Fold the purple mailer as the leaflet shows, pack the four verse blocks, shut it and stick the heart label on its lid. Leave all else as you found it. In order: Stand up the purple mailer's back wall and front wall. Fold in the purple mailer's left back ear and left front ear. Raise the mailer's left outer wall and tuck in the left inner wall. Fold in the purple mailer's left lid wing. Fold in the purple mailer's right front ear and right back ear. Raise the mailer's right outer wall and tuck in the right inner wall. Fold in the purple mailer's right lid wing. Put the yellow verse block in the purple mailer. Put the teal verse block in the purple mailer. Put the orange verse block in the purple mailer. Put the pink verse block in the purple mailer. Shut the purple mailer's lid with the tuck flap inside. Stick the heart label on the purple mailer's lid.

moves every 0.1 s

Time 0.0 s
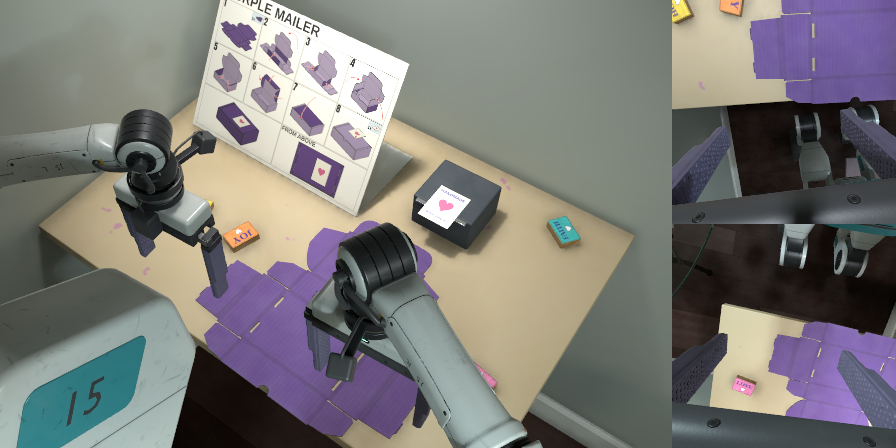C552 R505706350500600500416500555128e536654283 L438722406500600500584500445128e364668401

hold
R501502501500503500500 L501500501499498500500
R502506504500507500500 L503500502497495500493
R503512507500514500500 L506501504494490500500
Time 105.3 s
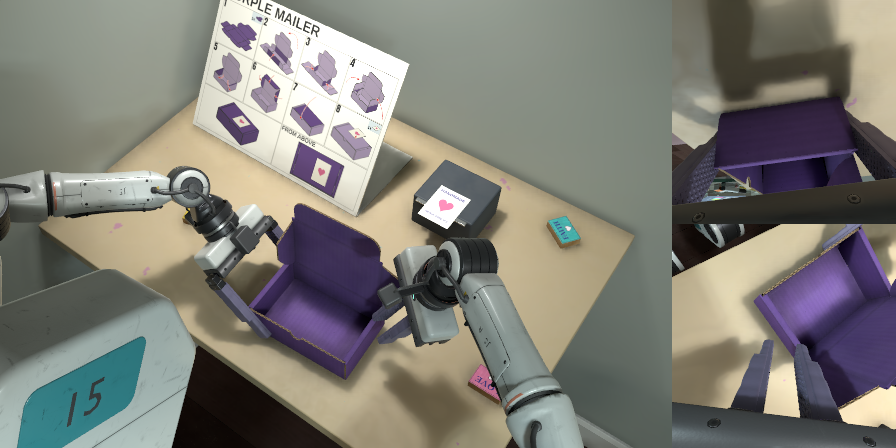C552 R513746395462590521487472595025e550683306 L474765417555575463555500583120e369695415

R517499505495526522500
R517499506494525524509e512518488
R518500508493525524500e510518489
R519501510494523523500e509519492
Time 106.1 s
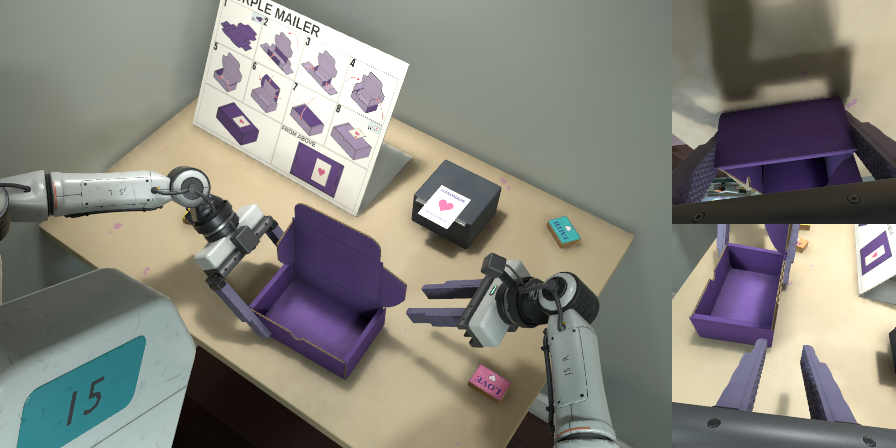C552 R526745407436565542555500584040e555697305 L474765417555575464555500583120e369695415

R486500513500501500500
R482500493
R478500489501500500500
R476501493
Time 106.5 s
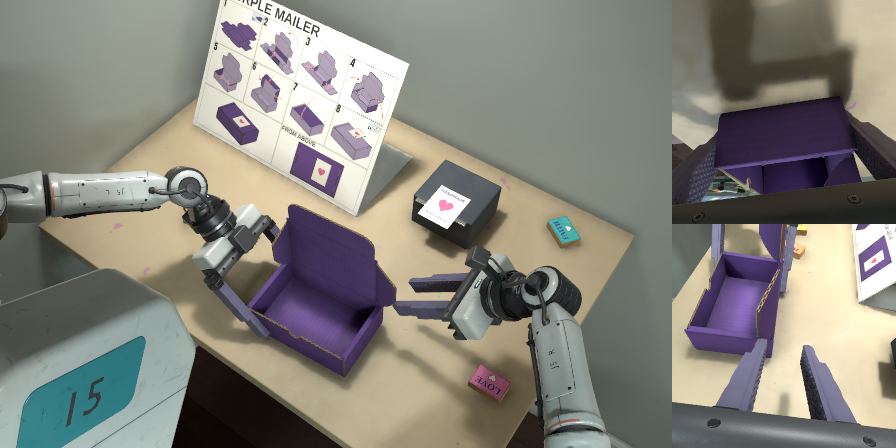C552 R521745408437565543556500583040e555697305 L473765418556575464554500584120e368696414

R475501498
R478501500
R481501503e497494503
R482501507 L501499498500502499500
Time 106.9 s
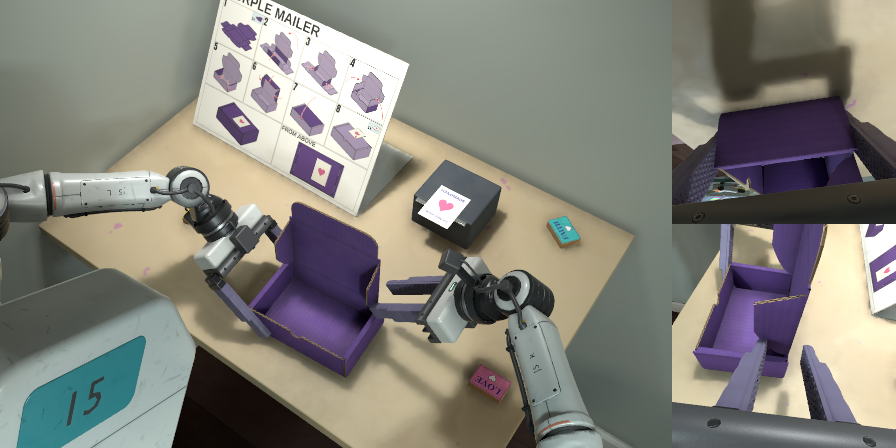C552 R512746408436564543556500583040e554695305 L474765417556575464555500584120e369695415

R484500511
R489499513
R494500509
R497500505500500500460
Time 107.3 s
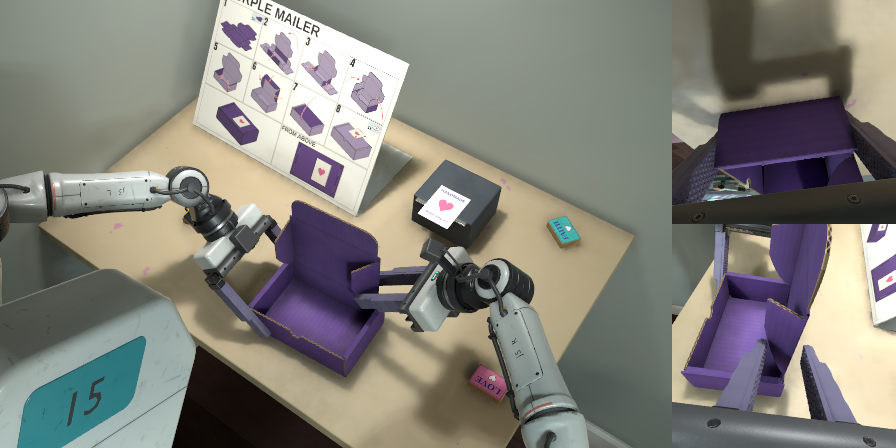C552 R507746412436564542555500583040e552694309 L474765417556574463555500584120e369696415

hold
hold
hold
hold
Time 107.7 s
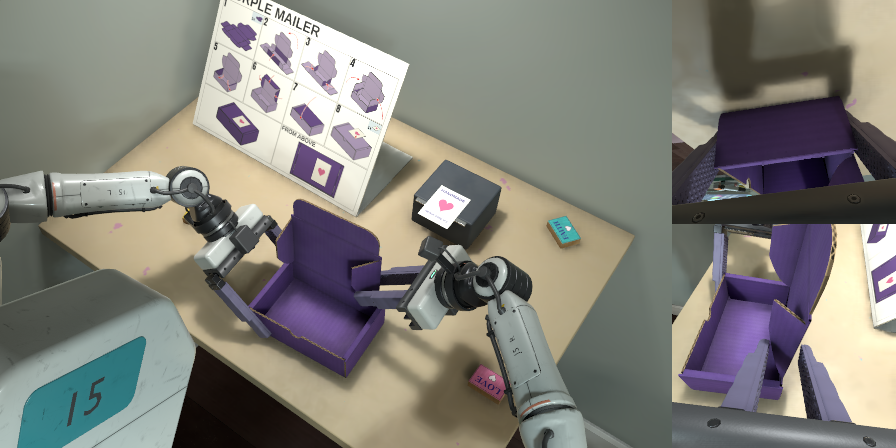C552 R506745413436564542555500583023e552694310 L474765417556574463555500584120e369696415

hold
hold
hold
R500500501500501500535
hold
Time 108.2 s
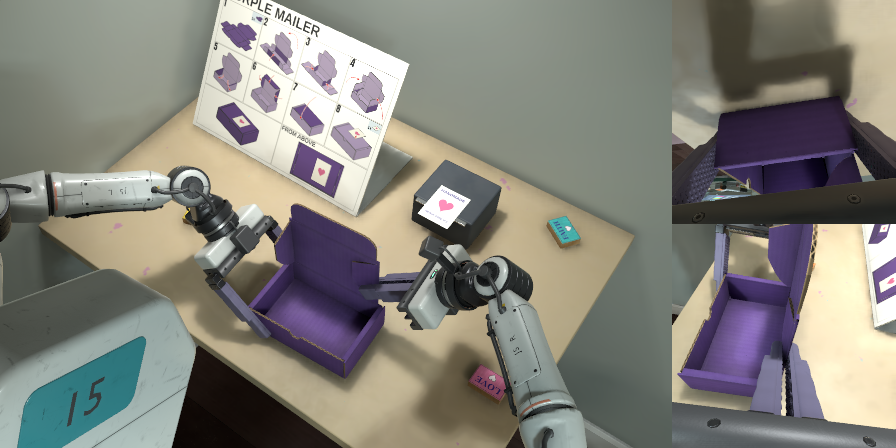C552 R506745413436564541554500584005e552695310 L474765417555574463556500583120e369696415

hold
R501500500
hold
hold
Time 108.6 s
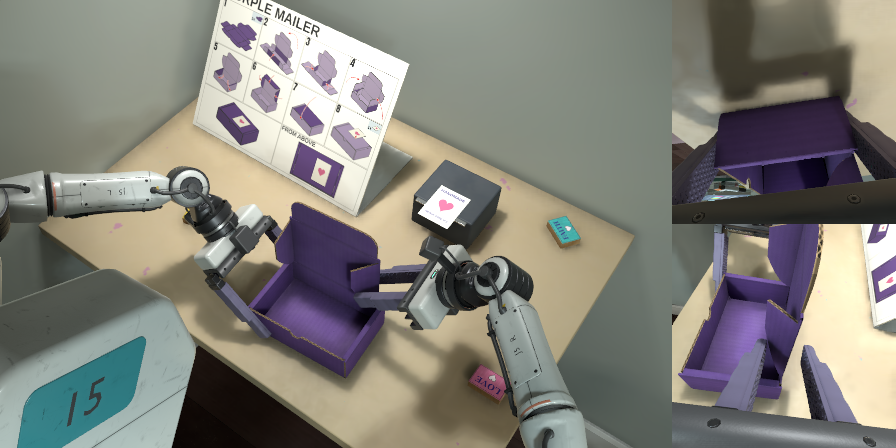C552 R506745413436564542555500584040e552695310 L474765417556574463555500583120e369696415

hold
R503500497
R507500492
R514500486
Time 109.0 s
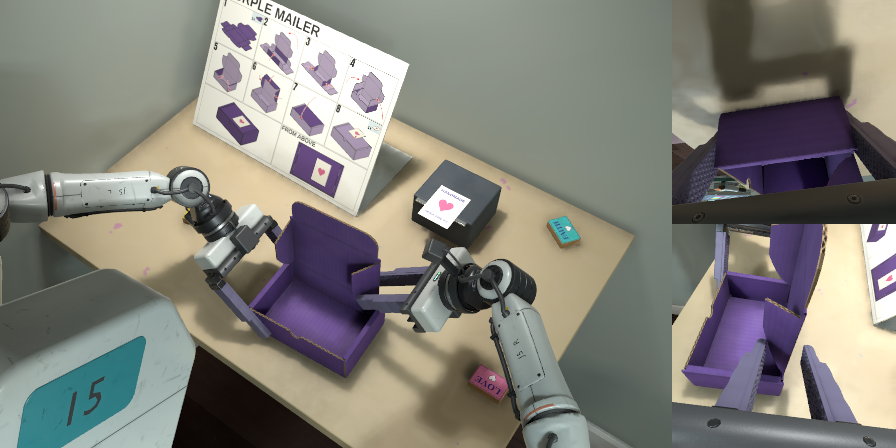C552 R508745411436564542555500583040e553695308 L474765417556574463555500583120e369696415

R520500482501500499510 L500500500500500500510
R522500477501497497500
R520499473501493494500e506495482
R513498474502488489500e502490489
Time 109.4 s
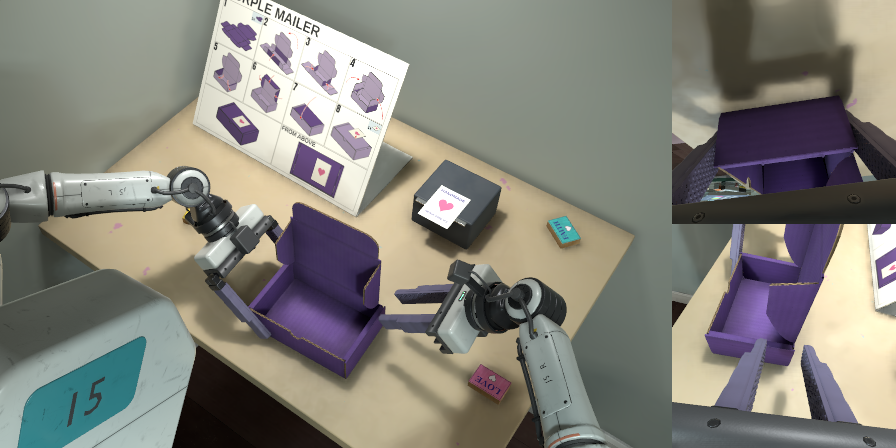C552 R517745401437567540551496586050e556694299 L474765417556575463555500583128e369696415

R506498478502483485506e497486497
R502498482503481482500
R501498483504479480500 L499499501
R500497483503479480500 L494496503
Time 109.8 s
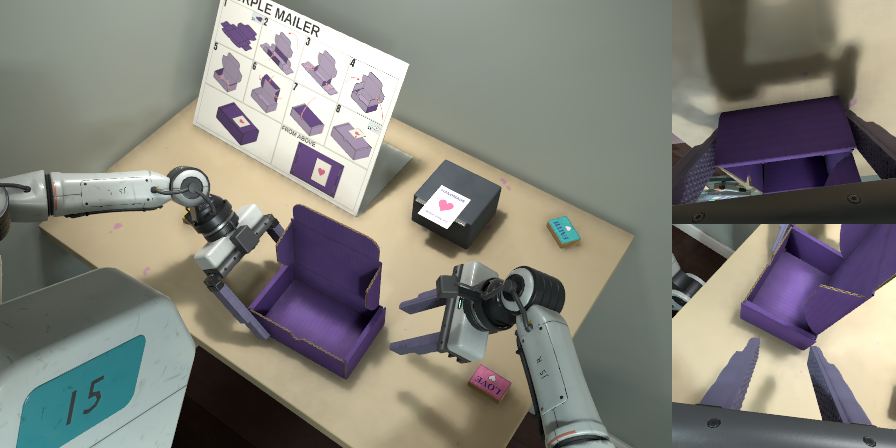C552 R519744393447580528522481596056e555688299 L474765417556574463555500583128e369696415

R500497484503479480505 L488492508500501499500
R500497485504479480500 L479486514499501498500
R501496485504479480500 L473482518500502497496
R501495485503479480500e492482497 L472481515504507498500
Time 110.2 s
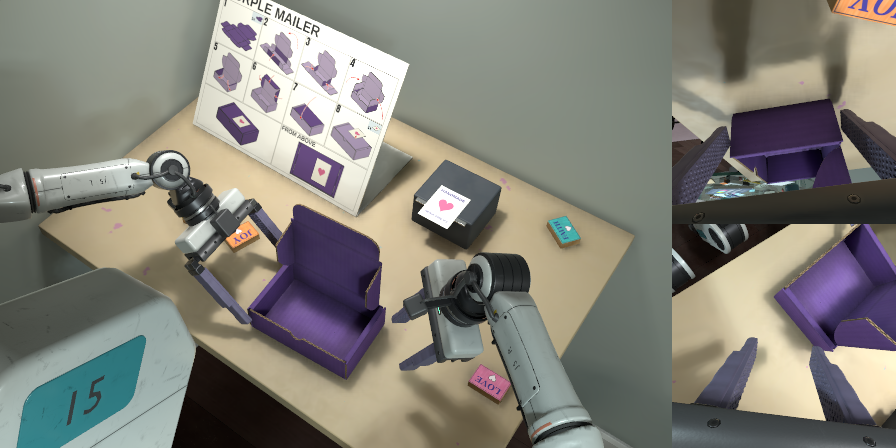C552 R519743386467592519484475595061e552681298 L465759423557573462557499582128e362696413

R501496485503479480505e492482496 L475484510508512501488
R502496486503479481500e493484495 L481486506513517503500
R502495486504479481506e494485493 L485489501517521504489
R501494486504479480500e494485492 L486491499519523504500
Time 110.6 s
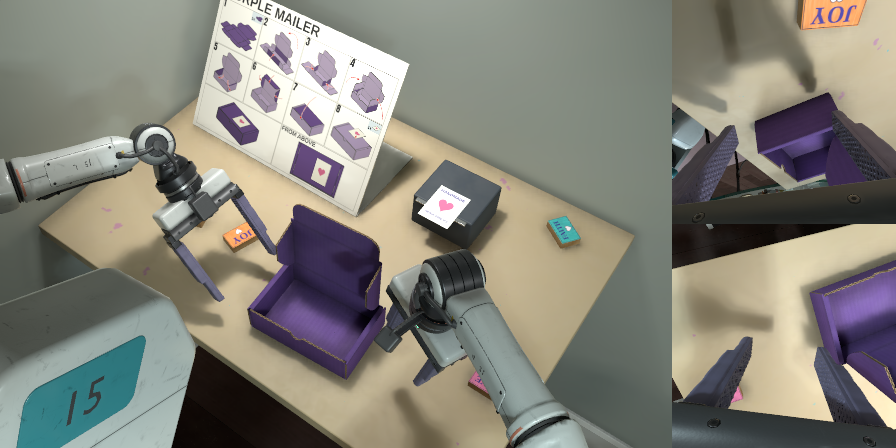C552 R520741379490598517448480583072e549674296 L456753426546581464575487565109e361692412

R501494487504479480500e494487491 L486491499520523504493
R501494489503480482500e495488491 L487490500520523504500
R502495490503483484500 L487490500520523504493
R501496492502487488500 L487490501520523504500
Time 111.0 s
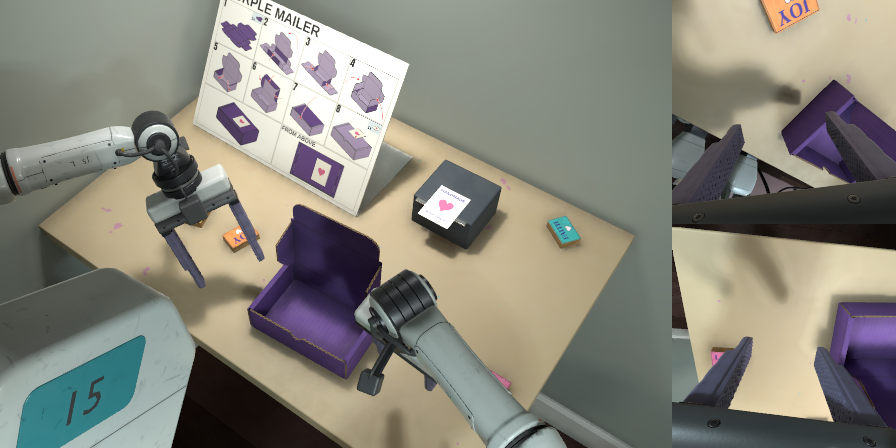C552 R520738374512596524422495562072e547668292 L450749425530593477593477528095e361686410

R500498495501491492500 L487490501519523504493e498485493
R500499498 L488489501519523505500e496485492
R500500499500499499500 L489488501520523505493
L489488502520523504500
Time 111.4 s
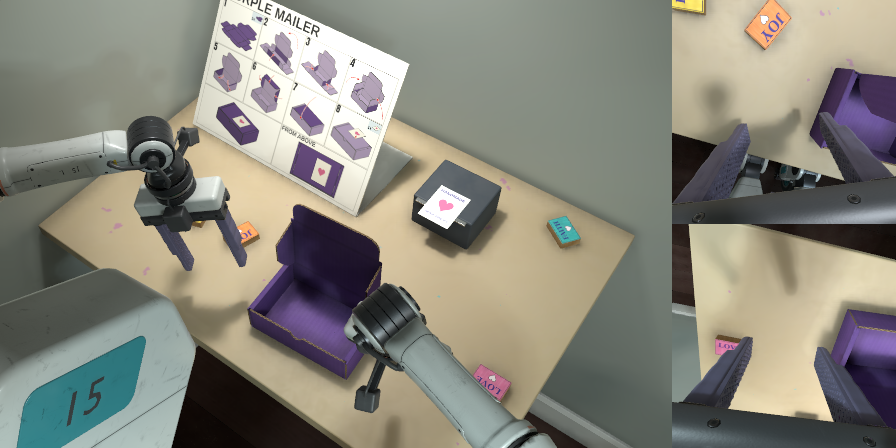C552 R520738373517595526417500555072e546668291 L445744426519598498597481487081e360681407

L489488502519522504491
L490489501518521504500
L491489501516520504500
L493492501512515503500
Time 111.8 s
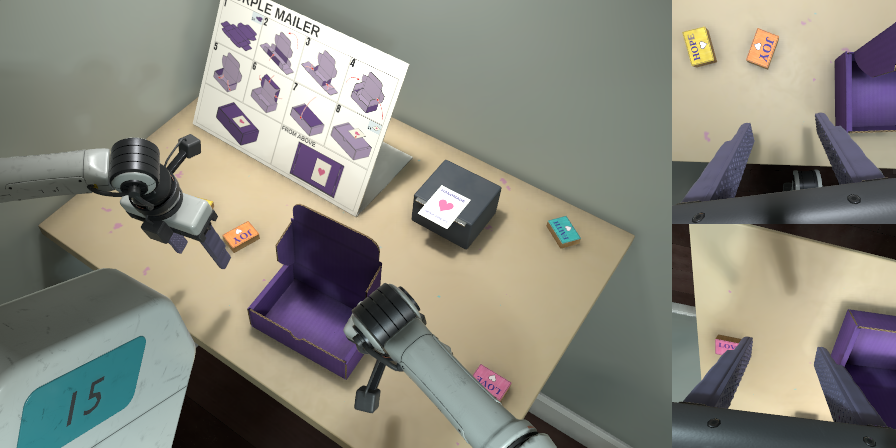C552 R520738373517595526417500555072e546668291 L440739427517597520588495452072e355679404

L496495501508509501500
L498497501504504501500
hold
L500500500500500500500
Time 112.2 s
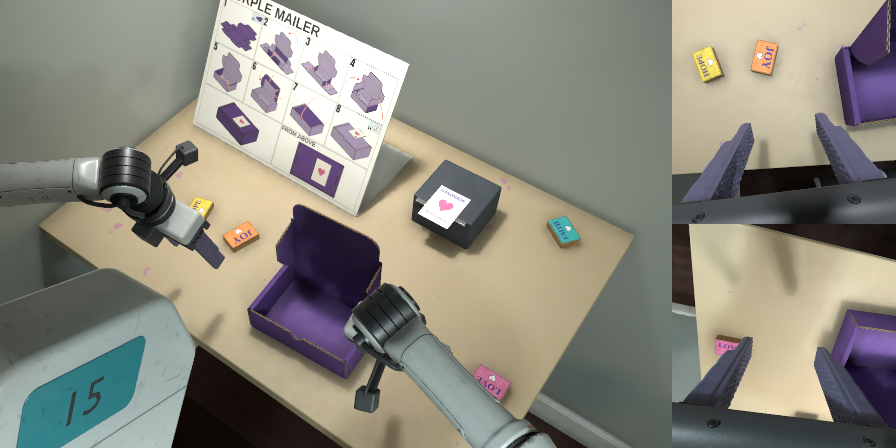C552 R520738373517595526417500555072e546668291 L439737427517595526583500445072e353679403

L500501500
R500498499 L500500500e500497498
R502493495 L499494497
R504487488 L497486492
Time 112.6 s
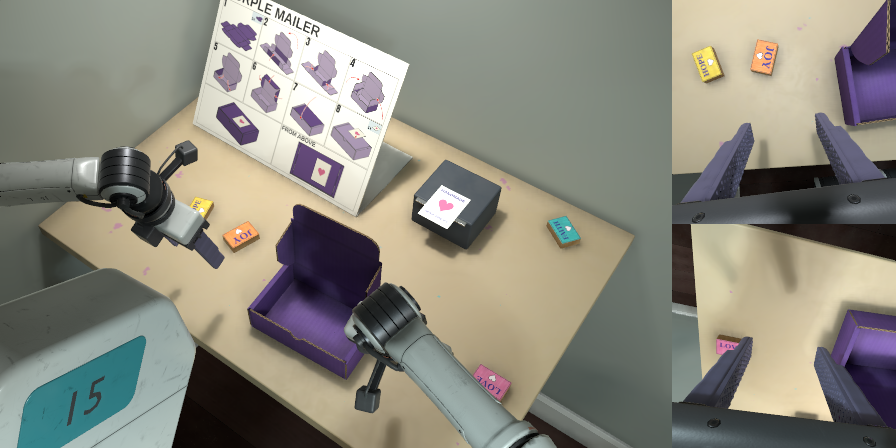C552 R521736372517595526417500555072e547668290 L439736427517595526583500445072e353678402

R507477479501500500500 L494477486
R510468472 L492469483501500499500
R511462467501500499500e502497463 L490462479
R512460465e500498463 L489459477501499500500
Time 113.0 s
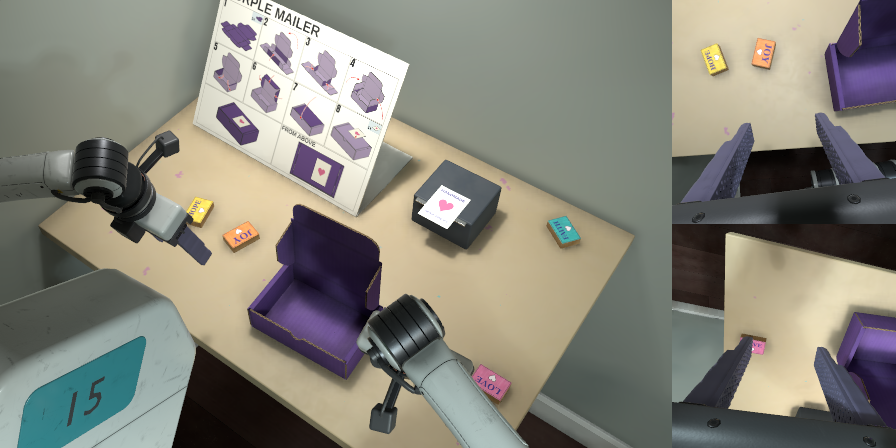C552 R524723360518594528417499555072e548667276 L436723419518595527583500445072e350675399

R512461466500499499500e500502467 L490461477501499500500
R511465469500499499500e500503473 L491466480
R508474477e499502481 L493474486500500500500
R505483485 L496483491
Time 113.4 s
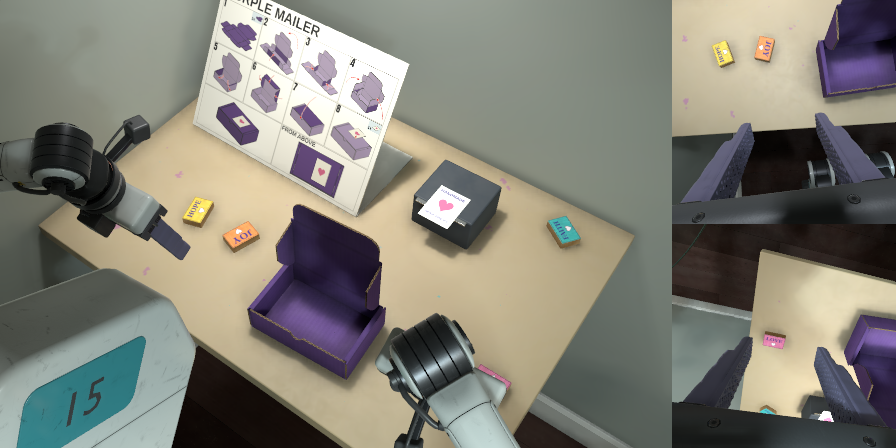C552 R529708347518594529416500554072e548668264 L432708410519594528584500445072e348670394

R503492493 L499493496500500500500
R501498499500500500500 L500498499
R500500500
hold
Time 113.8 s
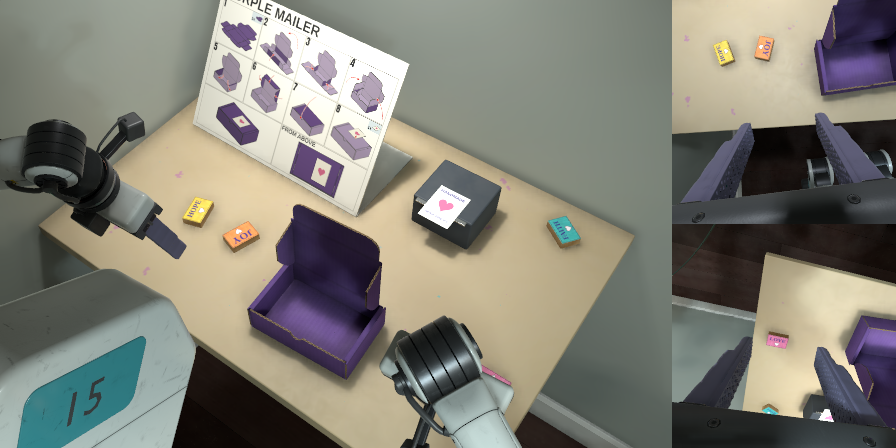C552 R530706345518594529416500554072e548669263 L431706409519594528584500445072e348669394

B501500501
B508500510
L500500501 B520500526
R500501503 L500501502 B533501544
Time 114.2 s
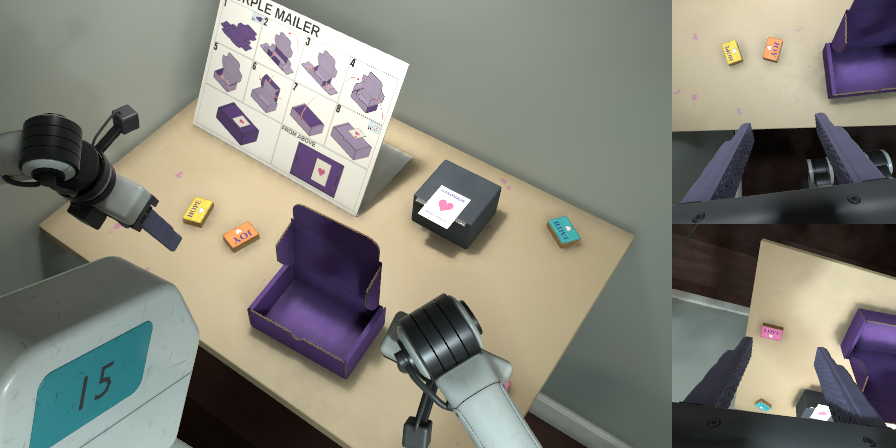C552 R530706355517594530413500550072e551669270 L428706414517594530587500450072e347669394

B542502555
L499501501 B545503560
R500500501 B543503557
B535502548
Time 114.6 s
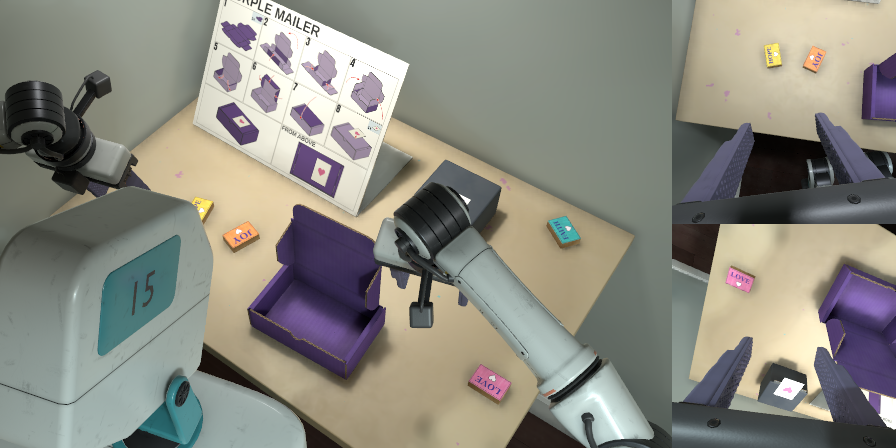C552 R527706390511594532406500534072e563668309 L416706430512594532594500466072e340669395

B524501532
B510500514
R501499497 L501499499
hold
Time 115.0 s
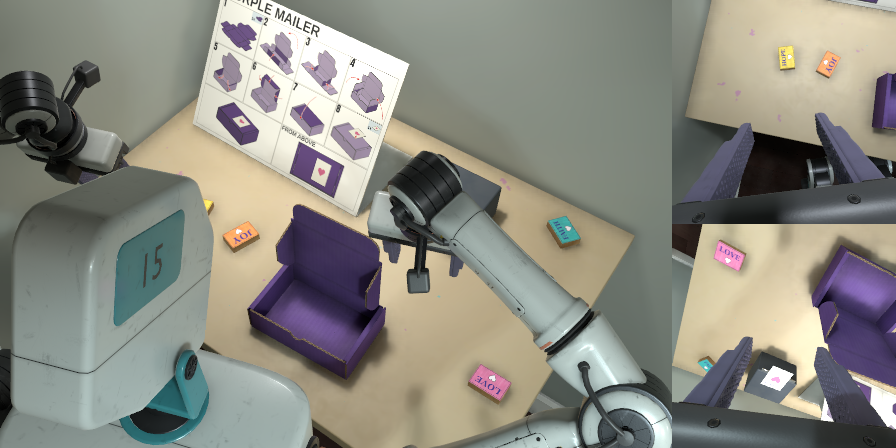C552 R525706397510594532405500530072e565668323 L413706432511594532595500470072e338669395

hold
hold
hold
hold
L503506505500495500500
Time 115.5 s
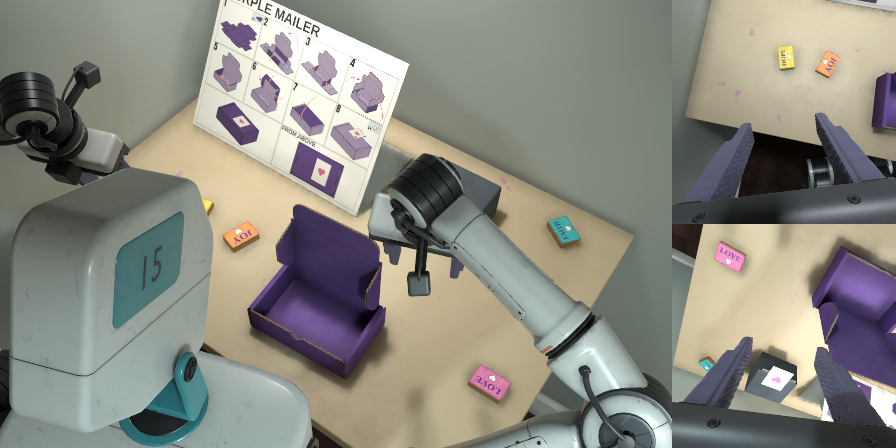C552 R525706397510594533405500530072e565669322 L413706432510594532595500470072e338669395

L506513511501488500500
L510523518501479501500
L514531525502471501500
L516537529502467501500e539485517
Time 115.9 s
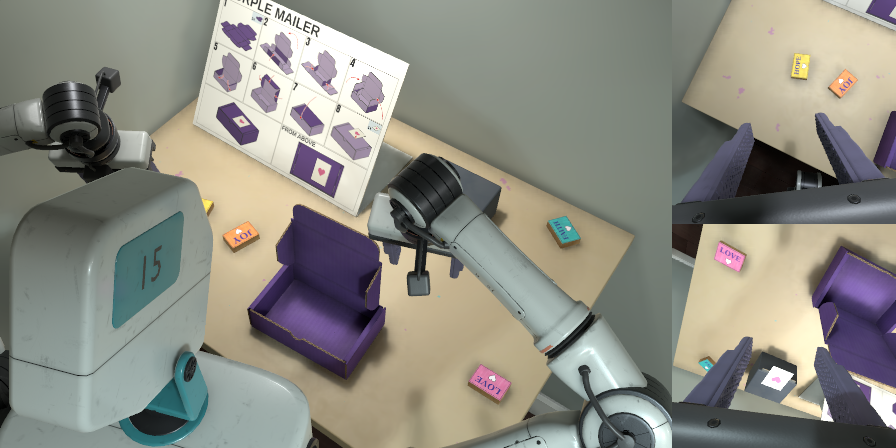C552 R525706397510594533405500530072e565669322 L418716440499594535600501500072e346666400

L517539530502465501500e546486519
L518539530503463501500
L518540530503463501500
L518540529503464500500
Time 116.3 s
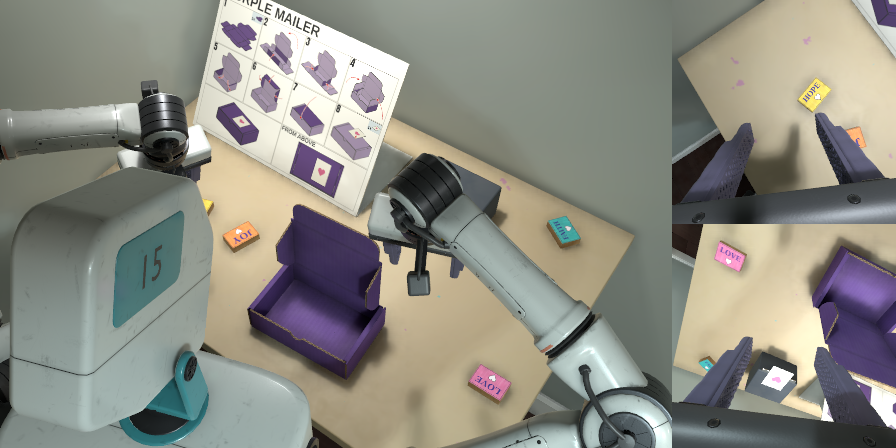C552 R525706397510594533405500530072e565668322 L425733453477592531585503552072e369662410

L518539528503464500500
L517538527503465501500e555520519
L516535524503469501500
L513525518502477500500
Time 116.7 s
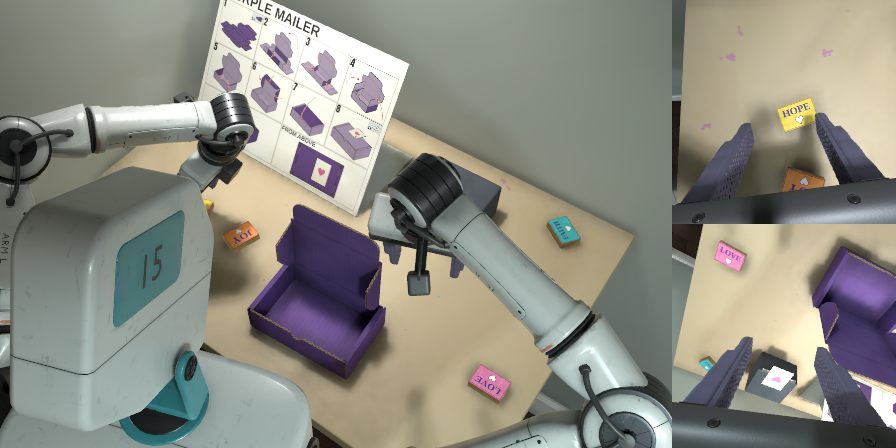C552 R525706397510594533405500530072e565668322 L433750465462591519547502588072e393671419

L509516512501485499500
L504508506501492499500
hold
hold
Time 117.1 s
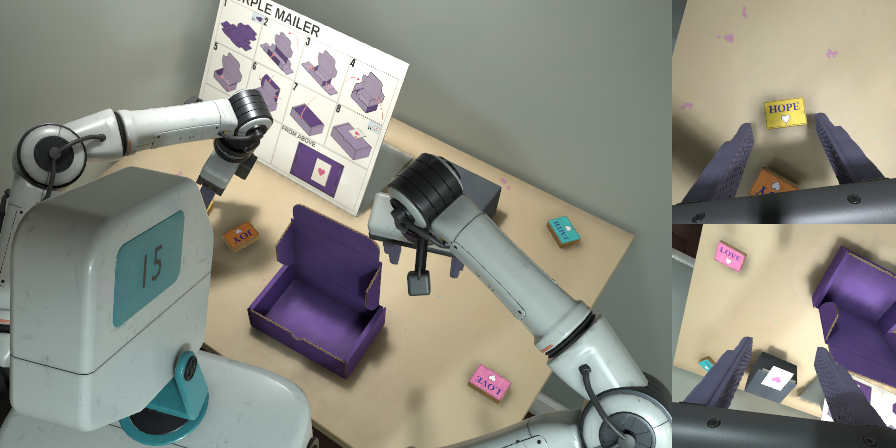C552 R525706397510594533405500530072e565668322 L435754468460591514534500594072e399676421

hold
hold
L497507501
L494515503e494509505
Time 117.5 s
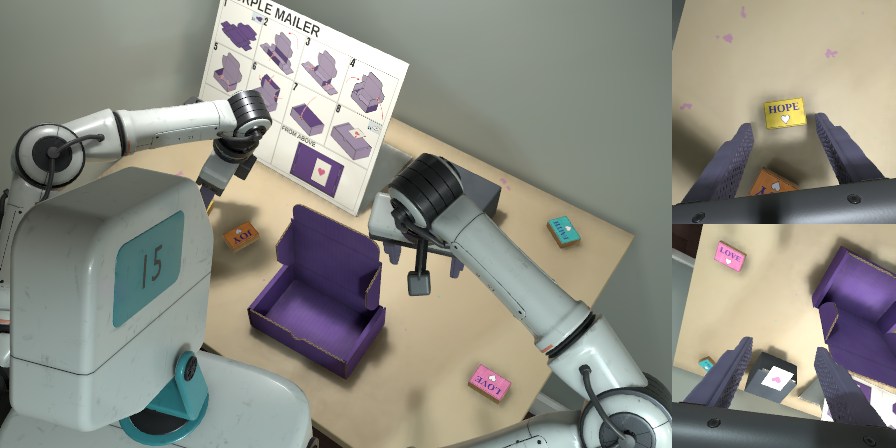C552 R525706397510594533405500530072e565668322 L435755468460591514534500594072e399677421

L491521505e491516509
L491524505
L493519503
L495511502
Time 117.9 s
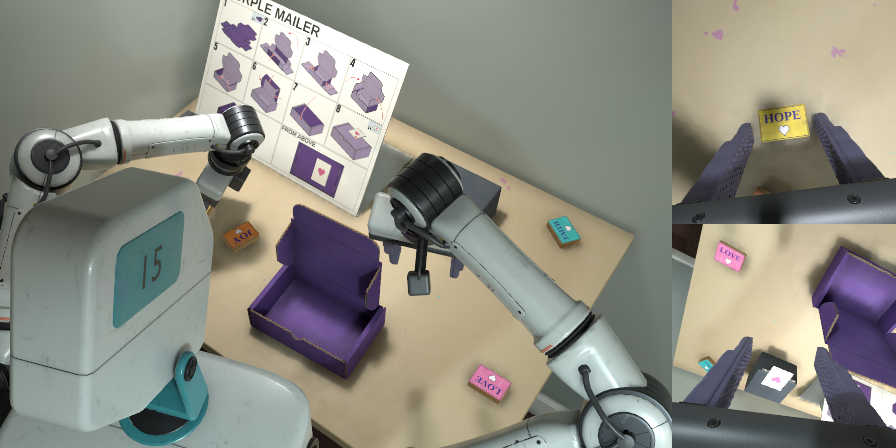C552 R525706397510594532405500530072e565669322 L431764470460591514534500594072e395682424

hold
hold
L500500499500500500460
L500500499500500500460
